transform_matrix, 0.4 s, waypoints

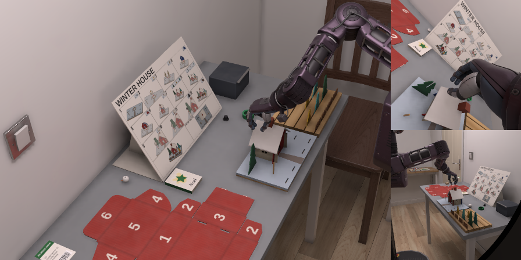R 466 117 163, 11 -4 -99, 95 28 9, 14, tips 13 26 105, 20 53 105, 5 53 105, -8 34 55, -18 33 50. Base. Camera -381 1155 1242, 57 -53 -63, -71 -71 -5
matrix: -0.279 0.955 0.105 0.466 0.958 0.284 -0.037 0.117 -0.065 0.091 -0.994 0.163; gripper: 0.014; thumb: 0.013 0.026 0.105; index: 0.020 0.053 0.105; middle: 0.005 0.053 0.105; ring: -0.008 0.034 0.055; little: -0.018 0.033 0.050
base: 0.000 0.000 0.000

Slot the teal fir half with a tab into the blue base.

matrix: -0.281 0.956 0.085 0.500 0.959 0.283 -0.013 -0.047 -0.037 0.078 -0.996 0.180; thumb: 0.013 0.025 0.105; ring: -0.008 0.034 0.056
